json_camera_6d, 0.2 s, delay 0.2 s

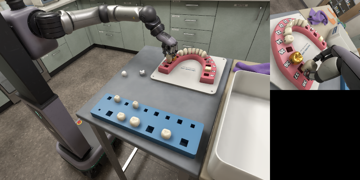R 161 -162 734, 11 74 67, 83 30 -47, 15, tips 14 20 105, 13 57 105, 6 37 53, -8 36 47. Base. Camera 477, -13 -73 -67
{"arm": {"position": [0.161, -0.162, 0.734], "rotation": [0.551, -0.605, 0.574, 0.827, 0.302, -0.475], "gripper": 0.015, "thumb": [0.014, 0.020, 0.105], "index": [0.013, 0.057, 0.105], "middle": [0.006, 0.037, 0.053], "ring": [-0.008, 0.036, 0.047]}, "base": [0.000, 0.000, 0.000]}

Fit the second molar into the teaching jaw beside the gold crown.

{"arm": {"position": [0.163, -0.154, 0.742], "rotation": [0.525, -0.607, 0.597, 0.846, 0.291, -0.448], "gripper": 0.000, "thumb": [0.014, 0.032, 0.102], "index": [0.015, 0.045, 0.102], "middle": [0.006, 0.037, 0.053], "ring": [-0.008, 0.036, 0.047]}, "base": [0.000, 0.000, 0.000]}
